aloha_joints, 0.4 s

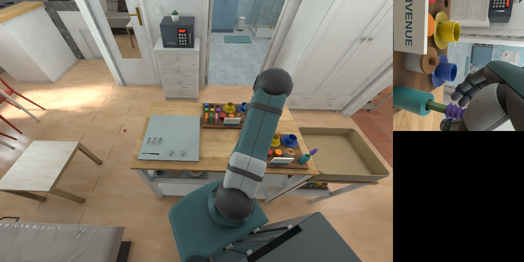R joints 47 47 105 -28 -61, 489 -488 936, -4 -72 -69, 100 -4 -2, 32, tips 15 24 124, 21 71 126, 4 71 125. Torso joints 700. Base. Head -24 53. Camera 8 142 1644, 55 -24 -80, -40 -91 0
[0.816, 0.817, 1.833, -0.481, -1.065, 0.33, 0.015, 0.024, 0.124, 0.021, 0.071, 0.126, 0.004, 0.071, 0.125, 0.700, 0.000, 0.000, 0.000, -0.416, 0.920]

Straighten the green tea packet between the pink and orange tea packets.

[0.786, 0.701, 1.924, -0.456, -1.065, 0.34, 0.015, 0.023, 0.124, 0.021, 0.071, 0.126, 0.004, 0.071, 0.126, 0.700, 0.000, 0.000, 0.000, -0.416, 0.920]
